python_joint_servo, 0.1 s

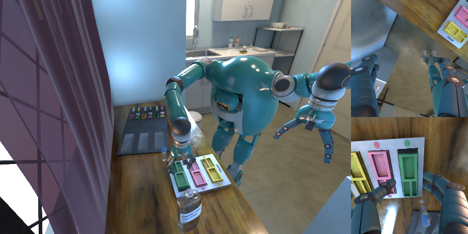R joints 108 16 -83 51 -87 83 -94, 567 55 91, -1 -3 -100, 88 -47 1, 57, tips 0 -38 145, 12 37 146, -12 37 147. L joints 56 123 -24 120 -58 87 -61, 341 398 303, 0 0 -100, 0 -100 0, 126, tips 0 75 145, 12 -74 147, -12 -74 147. Torso joints 431. Base. Camera 935 433 689, -57 -63 -53, -73 68 -2
right.servo_j([1.889, 0.282, -1.451, 0.894, -1.516, 1.441, -1.643])
right.gripper.move(0.057)
right.move_thumb(0.000, -0.038, 0.145)
right.move_index(0.012, 0.037, 0.146)
right.move_middle(-0.012, 0.037, 0.147)
left.servo_j([0.978, 2.148, -0.425, 2.101, -1.012, 1.521, -1.064])
left.gripper.move(0.126)
left.move_thumb(0.000, 0.075, 0.145)
left.move_index(0.012, -0.074, 0.147)
left.move_middle(-0.012, -0.074, 0.147)
torso.move(0.431)
base.move(0.000, 0.000, 0.000)

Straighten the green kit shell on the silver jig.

right.servo_j([1.874, 0.309, -1.458, 0.946, -1.525, 1.428, -1.619])
right.gripper.move(0.058)
right.move_thumb(0.000, -0.037, 0.145)
left.servo_j([0.977, 2.146, -0.423, 2.101, -1.013, 1.523, -1.061])
